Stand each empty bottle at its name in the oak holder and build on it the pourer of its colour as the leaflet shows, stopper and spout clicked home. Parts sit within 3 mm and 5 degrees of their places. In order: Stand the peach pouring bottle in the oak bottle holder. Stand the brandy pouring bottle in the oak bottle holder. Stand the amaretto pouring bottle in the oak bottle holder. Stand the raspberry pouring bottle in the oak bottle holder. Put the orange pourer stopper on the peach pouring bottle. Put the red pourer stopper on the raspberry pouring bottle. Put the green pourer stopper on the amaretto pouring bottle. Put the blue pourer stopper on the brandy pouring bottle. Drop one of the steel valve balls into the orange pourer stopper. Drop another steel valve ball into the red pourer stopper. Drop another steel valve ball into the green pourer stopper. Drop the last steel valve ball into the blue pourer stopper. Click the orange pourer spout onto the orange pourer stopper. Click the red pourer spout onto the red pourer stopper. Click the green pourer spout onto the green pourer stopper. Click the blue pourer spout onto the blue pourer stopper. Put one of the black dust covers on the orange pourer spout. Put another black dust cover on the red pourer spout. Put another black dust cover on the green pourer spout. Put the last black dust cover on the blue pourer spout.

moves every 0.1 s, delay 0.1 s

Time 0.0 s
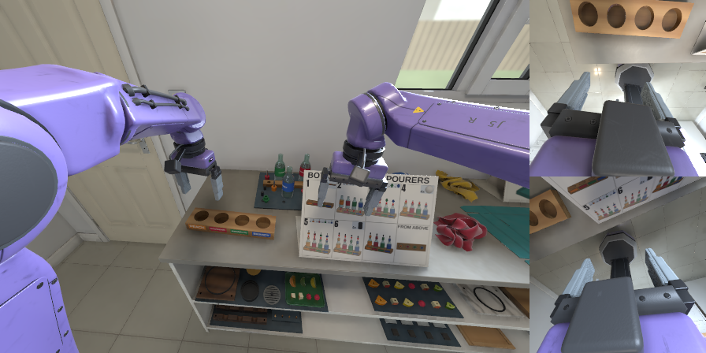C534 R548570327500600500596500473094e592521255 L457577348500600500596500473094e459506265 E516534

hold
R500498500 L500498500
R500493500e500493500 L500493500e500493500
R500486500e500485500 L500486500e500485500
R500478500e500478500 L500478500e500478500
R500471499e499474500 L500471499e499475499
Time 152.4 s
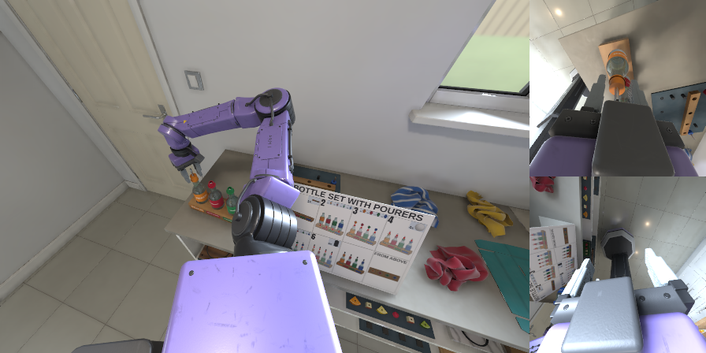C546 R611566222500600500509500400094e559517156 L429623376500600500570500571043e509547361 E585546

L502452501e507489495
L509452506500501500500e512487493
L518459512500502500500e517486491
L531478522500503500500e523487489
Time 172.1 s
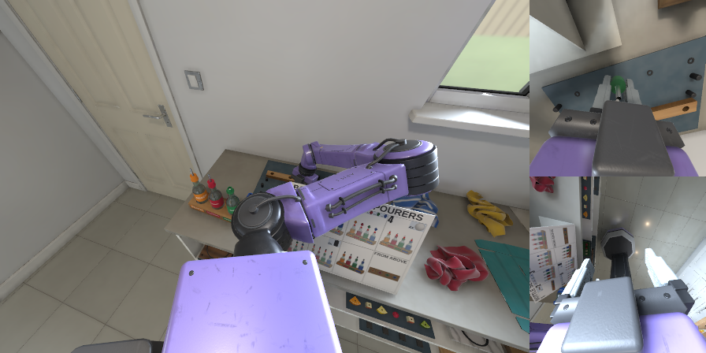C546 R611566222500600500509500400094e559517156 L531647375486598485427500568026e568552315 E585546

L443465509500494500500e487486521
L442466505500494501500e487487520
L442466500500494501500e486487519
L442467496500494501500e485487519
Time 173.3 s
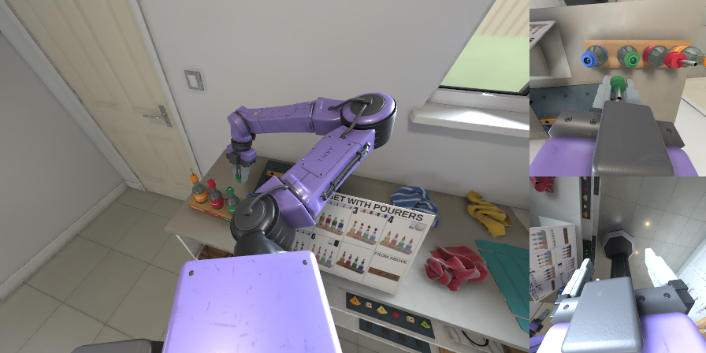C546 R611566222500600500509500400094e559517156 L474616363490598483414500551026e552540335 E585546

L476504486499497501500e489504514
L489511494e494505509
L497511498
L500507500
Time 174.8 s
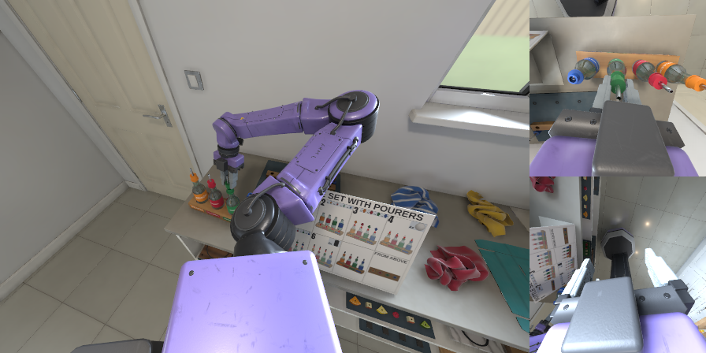C546 R611566222500600500509500400094e559517156 L468620360490598482413500549026e548542340 E585546

L500507500
L500506500
L500504500
L500503500
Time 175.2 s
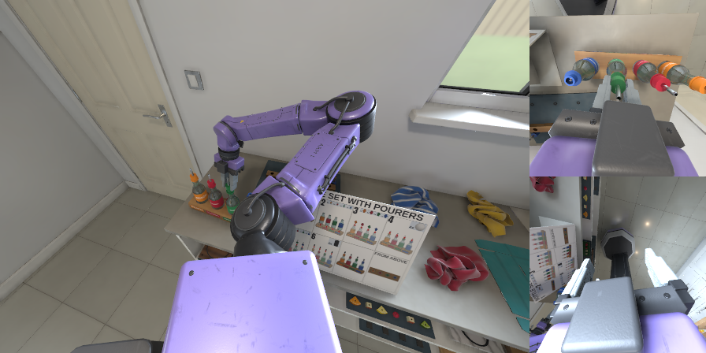C546 R611566222500600500509500400094e559517156 L468623360490598482413500549026e548542340 E585546

hold
hold
hold
L500503500
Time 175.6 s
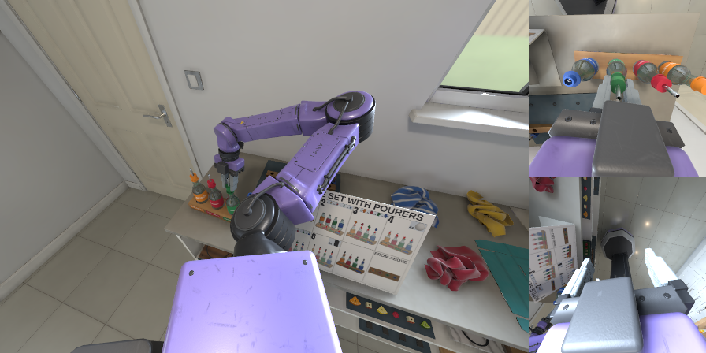C546 R611566222500600500509500400094e559517156 L468623360490598482413500549026e548542340 E585546

L500506500
L500509500
L500511500
L500511500
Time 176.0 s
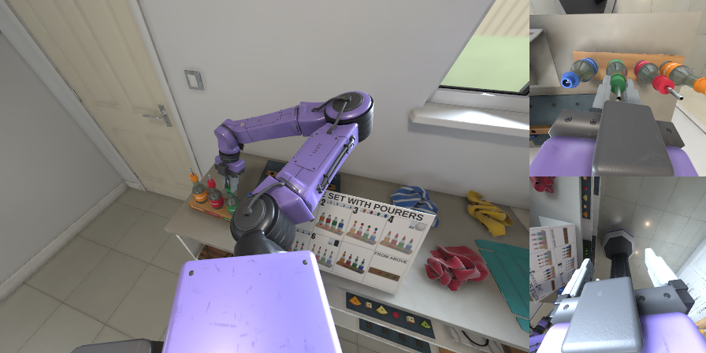C546 R611566222500600500509500400094e559517156 L468625360489598482413500549026e547543341 E585546

L500512499
L500513500
L500512501500500499500
hold
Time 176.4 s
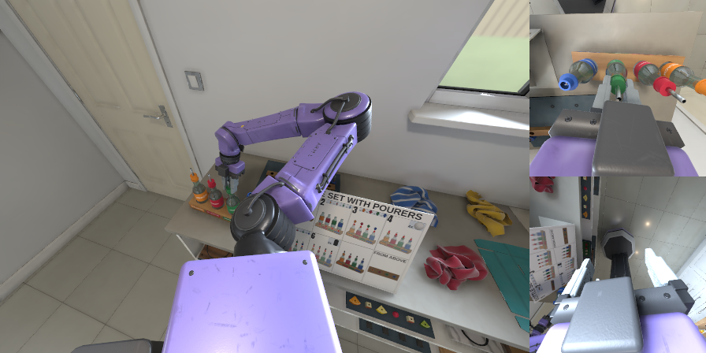C546 R611566222500600500509500400094e559517157 L468626361489598482413499549026e547543343 E585546

hold
hold
L500505500e501503501
L500500501
L500497501
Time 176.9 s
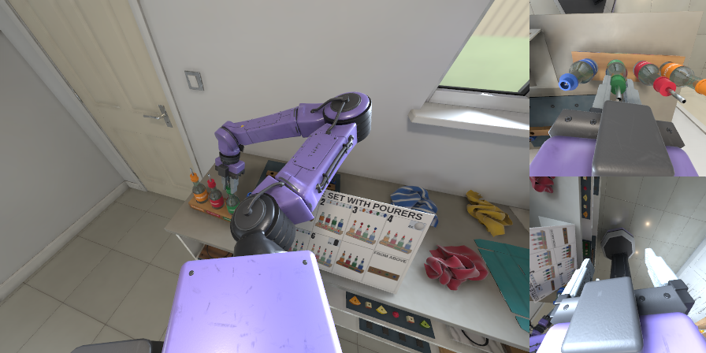C546 R611566222500600500509500400094e559517157 L468626360489598482413500549026e547544342 E585546

L500496501
L500495499
hold
hold
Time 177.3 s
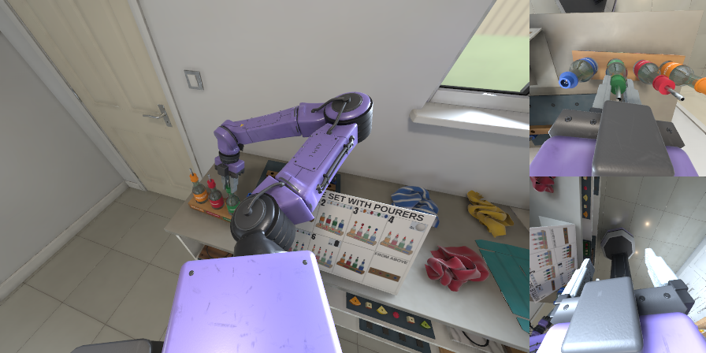C546 R611566222500600500509500400094e559517157 L468625360490598482413500549026e547543341 E585546

hold
hold
L500502501
L500503500
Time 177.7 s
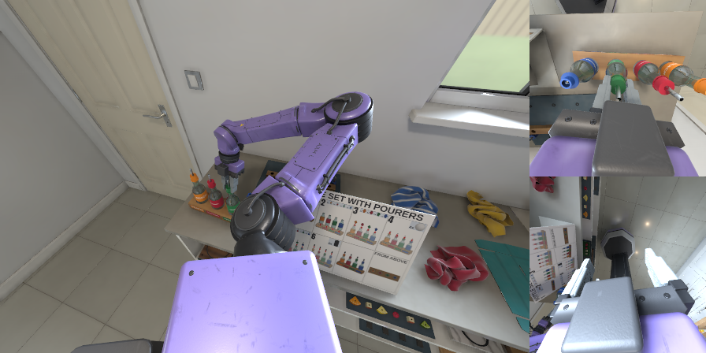C546 R611566222500600500509500400094e559517156 L468626360490598482413500549026e547543341 E585546

L500503499
hold
hold
hold
L500500500500500500517
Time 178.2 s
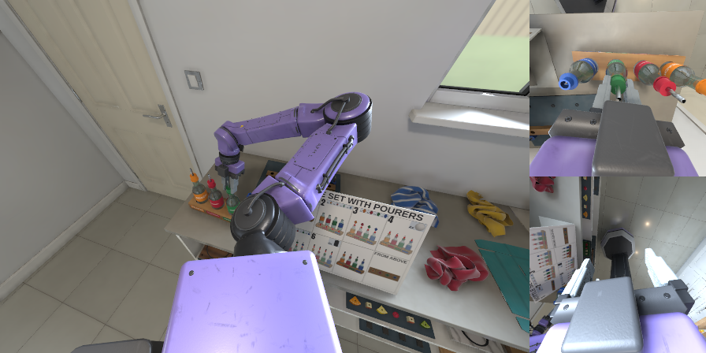C546 R611566222500600500509500400094e559517156 L468626360490598482413500549026e547543342 E585546

hold
hold
hold
hold
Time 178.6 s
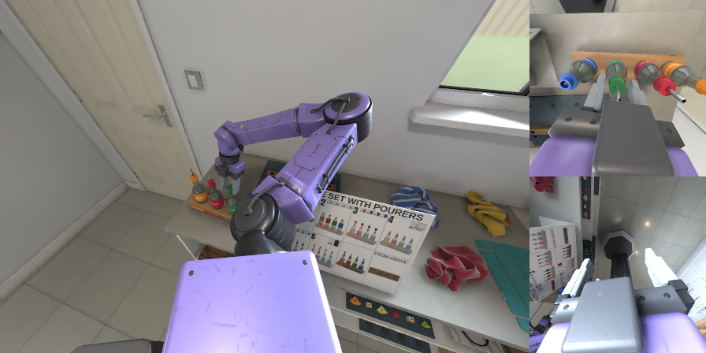C546 R611566222500600500509500400094e559517156 L468626360490598482413500549043e547543342 E585546

hold
Le497493499
Le490480497
Le482467494
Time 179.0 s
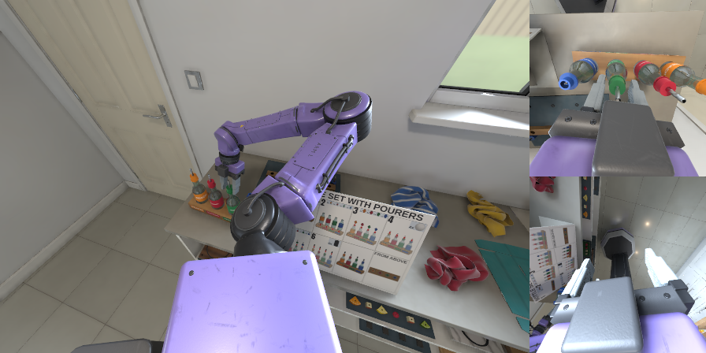C546 R611566222500600500509500400094e559517156 L468626360490598482413500549043e546541341 E585546

Le477462492
Le474462491
Le472464491
Le470466490
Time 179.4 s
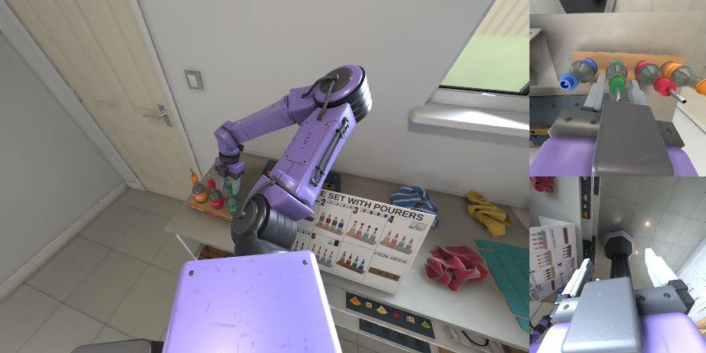C546 R611566222500600500509500400094e559517156 L468626360490598482413500549043e537528338 E585546

Le469468490
Le469472489
hold
Le488490495
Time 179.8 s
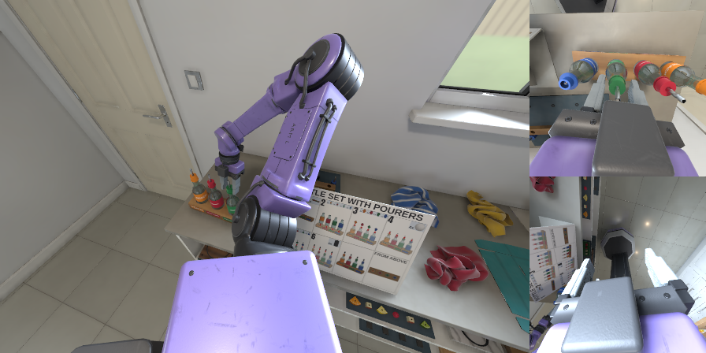C546 R611566222500600500509500400094e559517156 L468626360490598482413500549043e527518335 E585546

hold
hold
hold
hold
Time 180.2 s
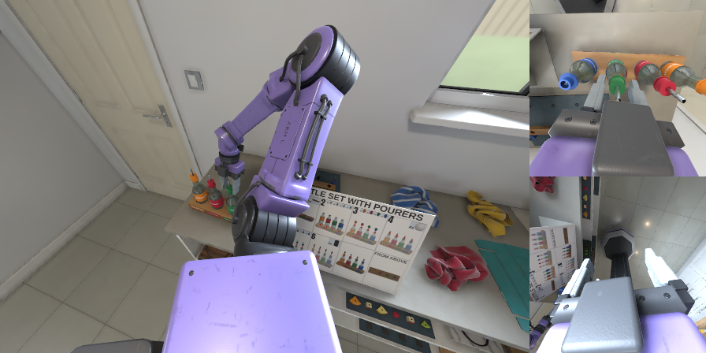C546 R611566222500600500509500400094e559517156 L468626360490598482413500549043e526517334 E585546

L500488500
L500474500
L500458500
L503448500500502500500
L510445503500507500500
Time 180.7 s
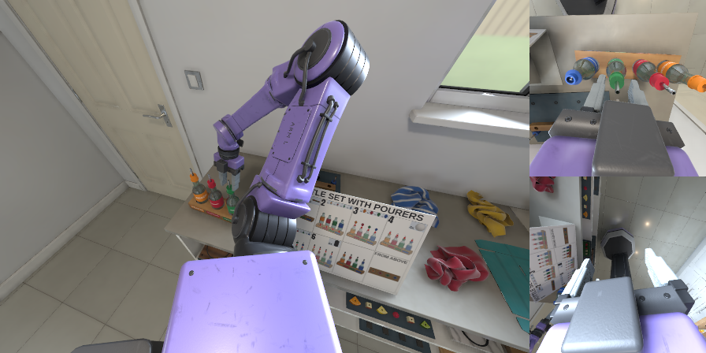C546 R611566222500600500509500400094e559517156 L468617360490598482413500549043e529514327 E585546

L519449507500514500500
L527461510499519500500
L531474512499522500500
L533486513499523500500
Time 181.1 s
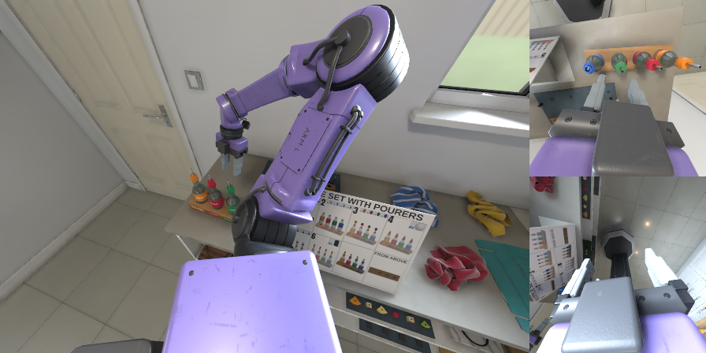C546 R611566222500600500509500400094e559517157 L475600363487598485422499563043e535511315 E585546

L533493514500524500500
L534497514500524500500
L534499513500524499500
L534501513500523499500
